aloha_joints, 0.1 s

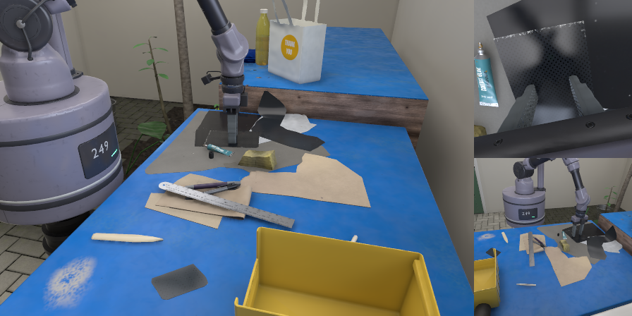R joints -39 56 96 -8 32 20, 407 307 15, 0 0 -100, -18 98 0, 50. Torso joints 126. Camera 667 -658 477, -22 85 -48, 97 25 0
[-0.684, 0.980, 1.675, -0.141, 0.562, 0.352, 0.46, 0.126]

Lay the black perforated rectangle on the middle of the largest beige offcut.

[-0.684, 0.986, 1.672, -0.140, 0.558, 0.345, 0.37, 0.126]
